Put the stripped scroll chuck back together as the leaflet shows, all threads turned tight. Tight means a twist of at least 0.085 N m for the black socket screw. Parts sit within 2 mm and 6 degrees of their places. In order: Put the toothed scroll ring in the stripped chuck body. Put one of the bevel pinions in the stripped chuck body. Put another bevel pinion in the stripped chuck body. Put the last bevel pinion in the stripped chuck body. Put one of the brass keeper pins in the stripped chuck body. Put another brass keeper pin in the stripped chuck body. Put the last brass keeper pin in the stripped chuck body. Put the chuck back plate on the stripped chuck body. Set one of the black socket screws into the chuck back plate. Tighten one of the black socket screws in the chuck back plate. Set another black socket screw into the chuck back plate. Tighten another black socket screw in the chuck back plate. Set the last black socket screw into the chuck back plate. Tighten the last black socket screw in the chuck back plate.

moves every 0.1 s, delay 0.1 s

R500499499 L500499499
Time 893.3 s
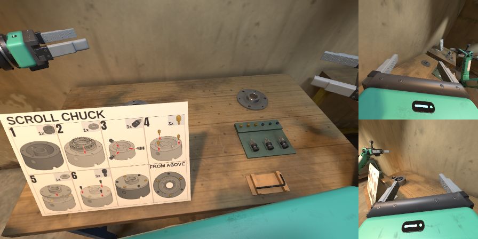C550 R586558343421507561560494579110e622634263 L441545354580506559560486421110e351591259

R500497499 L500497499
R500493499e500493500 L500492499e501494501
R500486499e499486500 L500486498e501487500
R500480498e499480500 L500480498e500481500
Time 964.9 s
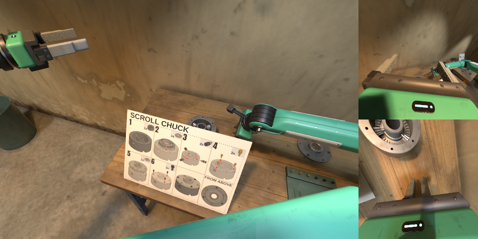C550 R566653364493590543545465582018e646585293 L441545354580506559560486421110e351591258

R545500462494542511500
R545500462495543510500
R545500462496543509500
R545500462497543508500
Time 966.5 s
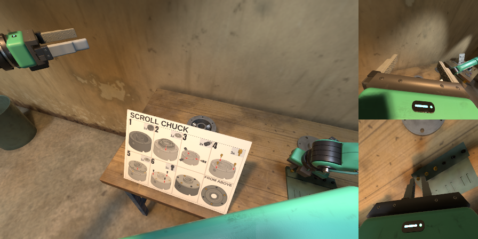C550 R617661323520595524576500436018e659547263 L441545354580507559560486421110e350591259

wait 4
R500500499
R500503500
R500507501
R501511502
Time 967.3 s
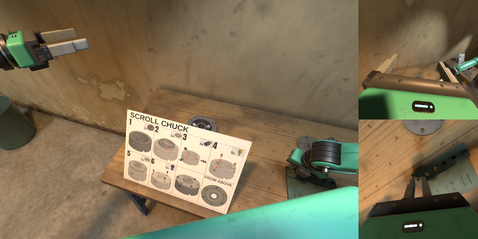C550 R617662323520595524577500436018e659548264 L441545354580507559560486421110e350591259

R502511501
R500507500
R500503500
hold
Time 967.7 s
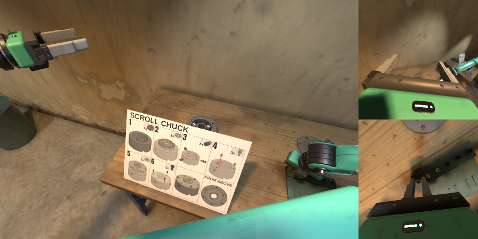C550 R617666324520595524577500436018e659551266 L441545354580507559560486421110e350591259

R500499499500500500482
hold
hold
hold
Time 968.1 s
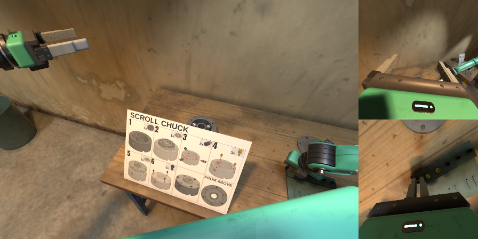C550 R618666324520595524577500436009e659551266 L441545354580507559560486421110e350591259

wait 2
R500498499
R500496499
R499489500
R498481500500499500500
R492474503500497500500
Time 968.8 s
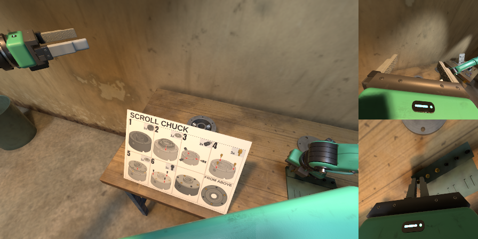C550 R618664324520595523577500436009e659550265 L441545354580507559560486421110e350591259

R484471508500494500500
R474474515499492500500
R465479523499490501500
R457485527499488501500
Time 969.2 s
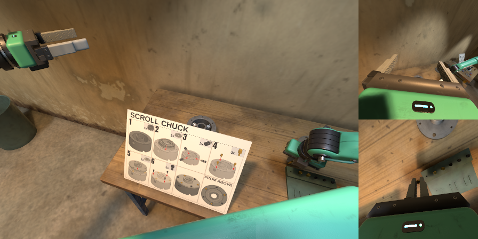C550 R609652329517595525582500443009e659548264 L441545354580507559560486421110e351591259

R454489529499487500500
R453492530500488500500
R452494530500488501500
R452495530500488500500
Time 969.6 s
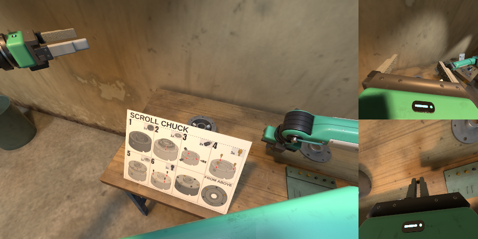C550 R590648342512596526591500459009e657564275 L441545354580507559560486421110e350591259

R452494530500488500500
R452494530501488500500
R453494530501488500500
R453494530501488501500
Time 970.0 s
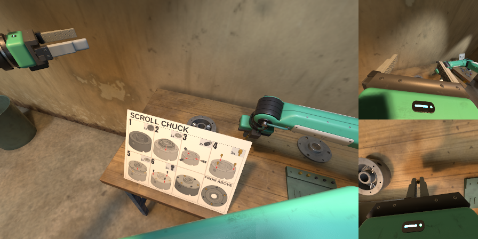C550 R569646355507596527597500476009e647582291 L441545354580507559560486421110e351591258

R453495530501488501500
R455498529501488500500
R458501528501489500500
R466504524502491500500
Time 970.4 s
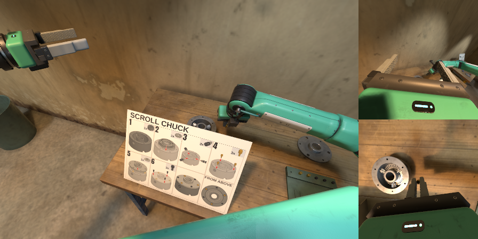C550 R550645368502596528600500494009e633594307 L441545354580507559560486421110e351591258

R477506518502493500500
R487507511501495501500
R494505506
hold
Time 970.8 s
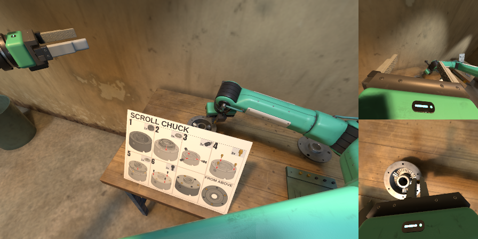C550 R541648375499596530600500503009e624598314 L441545354580507559560486421110e351591258

R500500500
hold
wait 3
Re500494504
Re503482508
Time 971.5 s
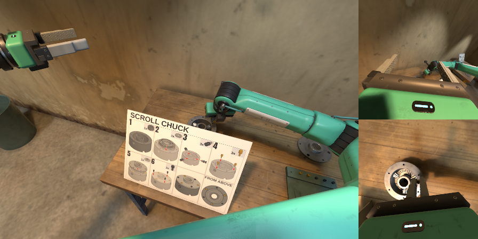C550 R540649376499595530600500503009e623599314 L441545354580507559560486421110e351591258

Re503474511
Re502472512
Re502472511
Re500472511
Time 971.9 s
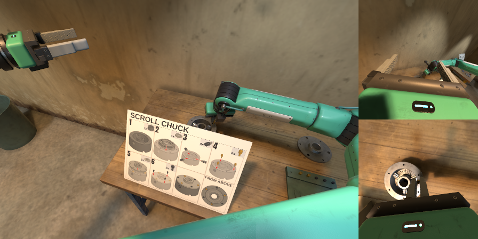C550 R540649376499595530600500503009e625589318 L441545354580506559560486421110e351591258

R500499498e499472511
Re498472511
Re497473510
R501499499e495473510
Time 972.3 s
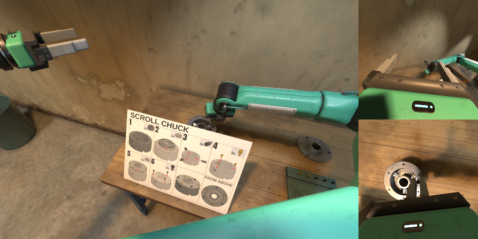C550 R540648376499595530600500503009e625577322 L441545354580507559560486421110e351591258

Re494472510
Re491471511
Re490470511
Re492477508
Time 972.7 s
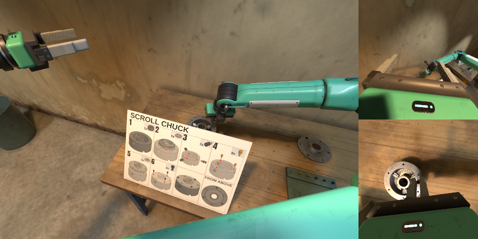C550 R540649376499595530600500503009e623565326 L441545354580507559560486421110e351591258

hold
R501499499
hold
hold
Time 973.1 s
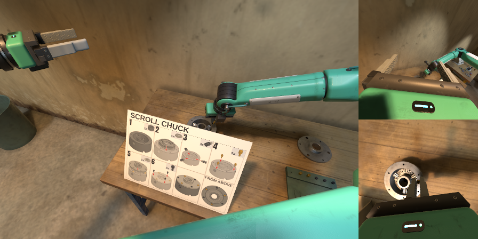C550 R541649376499595530600500503009e621559328 L441545354580506559560486421110e351591258

hold
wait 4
R500500500
R500501502
R500501503
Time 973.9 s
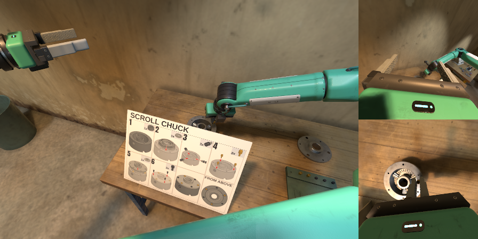C550 R541649376499595530600500503009e621559328 L441545354580507559560486421110e351591258

R500501504
R500501504
R500502504
R500502503500500499500
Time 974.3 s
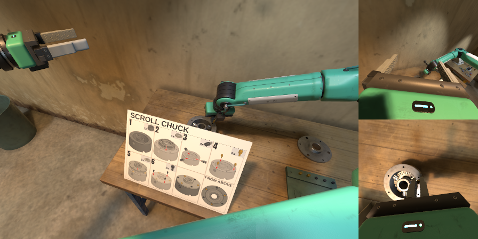C550 R541650378499595530600500503009e621560328 L441545354580507559560486421110e351591258

R500502503
R500503502
R501504500
R501505499
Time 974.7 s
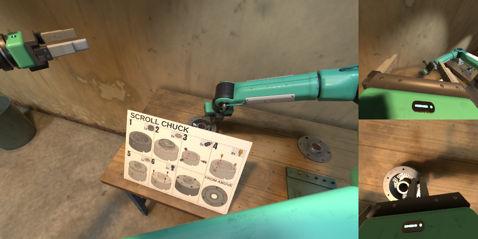C550 R540651380500595530600499503009e619561329 L441545354580507559560486421110e351591258

R500505499
R500504499
R500504499
R500504499
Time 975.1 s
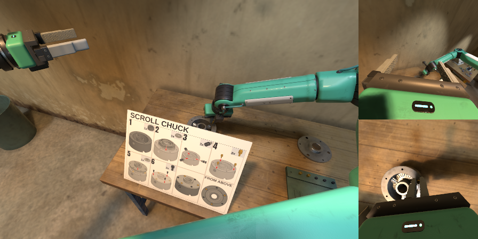C550 R540654380500595530600499503009e619562329 L441545354580507559560486421110e351591258

R500504499
R500505499
R500505499
R500503499
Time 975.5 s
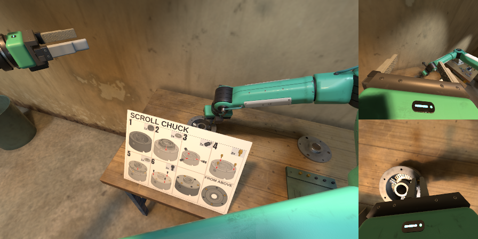C550 R540656380500595530600499503009e618563330 L441545354580507559560486421110e351591258

R500499499
hold
hold
hold
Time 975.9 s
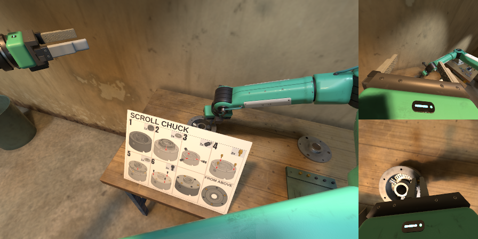C550 R540656379500595530600499503009e618563330 L441545354580507559560486421110e351591258

hold
R500499499500500500510
hold
hold
hold
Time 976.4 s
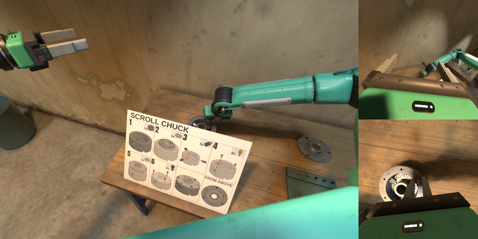C550 R540656380500595530600499503019e618563330 L441545354580507559560486421110e351591258

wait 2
R501498499
R501496499
R501493499
R503487497500502500500
R509481493500505499500
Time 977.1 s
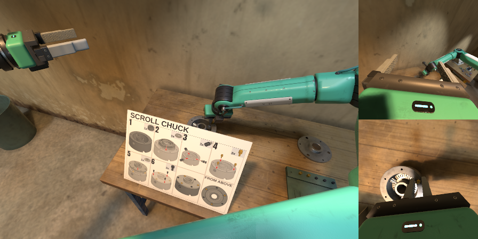C550 R541654379500595530600499503019e619563329 L441545354580507559560486421110e351591258

R518478486500509499500
R528478479500512498500
R537481473501514498500
R541484469501515497500
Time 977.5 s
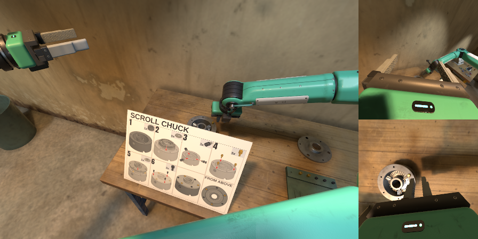C550 R550645373506595530599497489019e626559324 L441545354580506559560486421110e351591258

R544488467501517497500
R545491467501517497500
R545495466501517497500
R545497465502516497500
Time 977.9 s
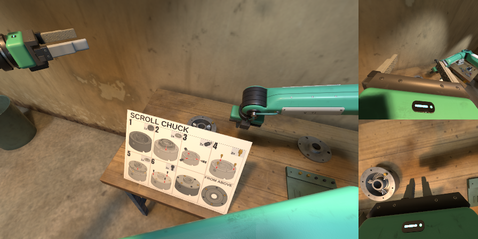C550 R566641361515594529595495468019e639558311 L441545354580506559560486421110e351591258

R545500465503516497500
R545503466503517497500
R545506467503517497500
R545509467504516497500
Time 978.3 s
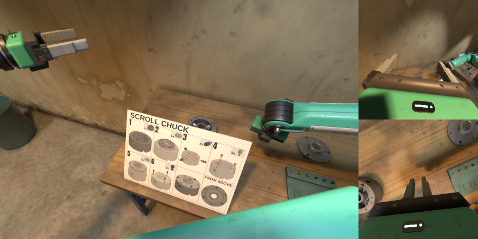C550 R585641347525593528584493446019e650559293 L441545354580506559560486421110e350591258

R544512467505516496500
R543515467505516496500
R542517469505515497500
R540518471505515497500
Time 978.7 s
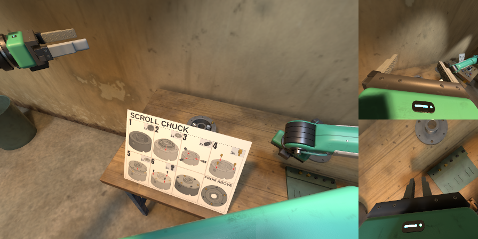C550 R604646333536589527568494427019e657560274 L441545354580507559560486421110e350591258

R537520474505514497500
R531521480505512497500
R523519487504509498500
R515515492503507498500
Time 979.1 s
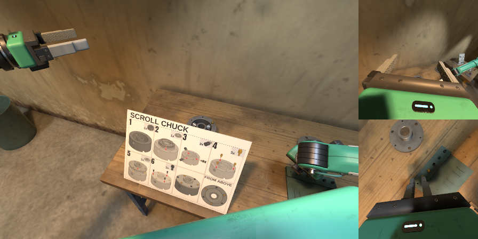C550 R620655323545586525552498415019e659558264 L441545354580507559560486421110e350591259

R508509496502504499500
R503504498
hold
hold
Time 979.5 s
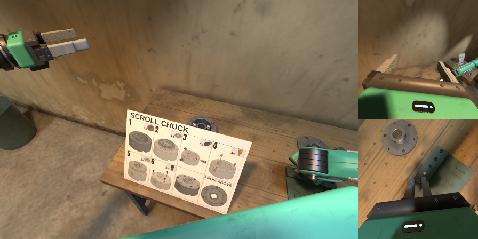C550 R624660321548584525546500411019e659558264 L441545354580507559560486421110e350591259

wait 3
R500500500
R500503500
R500506500
R501510500501501500500
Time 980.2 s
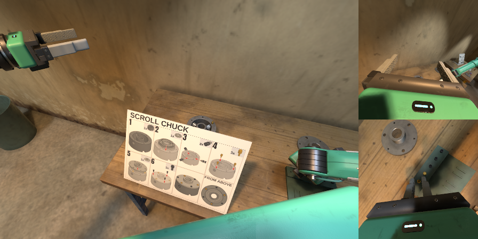C550 R624661321548584525546500411019e659559264 L441545354580507559560486421110e350591259

R502511501
R502508501500500500500
R501505500
hold
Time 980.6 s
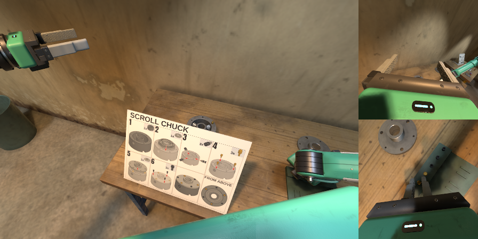C550 R625665322548584525546500411019e659560268 L441545354580507559560486421110e350591258

R500499499500500500481
hold
R500499499
hold
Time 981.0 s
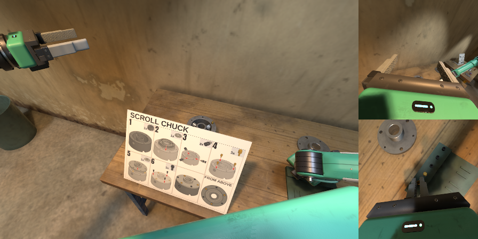C550 R625666322548584525546500411009e659560268 L441545354580507559560486421110e350591259

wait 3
R499496499
R499492499
R498485500500499500500
R495477501499497501500
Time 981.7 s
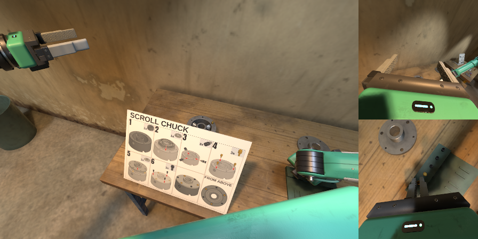C550 R625664322548584525546500411009e659559267 L441545354580507559560486421110e350591259

R489472504498493502500
R481470509497489502500
R472472514496485503500
R465476518495483503500
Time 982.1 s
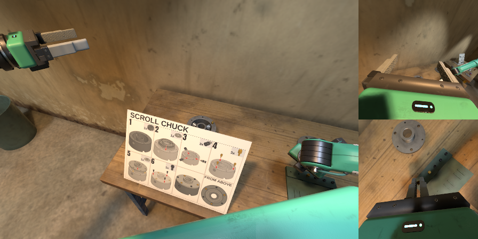C550 R621654324544586527554498416009e660557261 L441545354580507559560486421110e350591259

R461480520495482503500
R458483521496482503500
R457485521497482504500
R457487521497482503500
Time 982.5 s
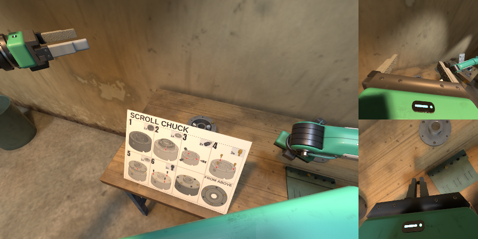C550 R602644334531590531576496435009e659559269 L441545354580507559560486421110e351591259

R457488522498482503500
R457489522499481503500
R456491522499481503500
R456493522499482503500
